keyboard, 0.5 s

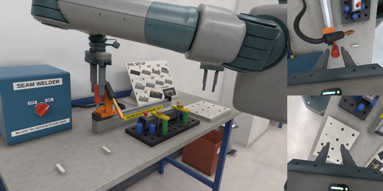R 406 286 1182, 0 100 0, -89 0 47, 44. L -181 242 844, 0 100 0, 70 0 -71, 46. Base. Camera 444, 2 28 96, 100 -6 0

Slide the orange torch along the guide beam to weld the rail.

L> x40
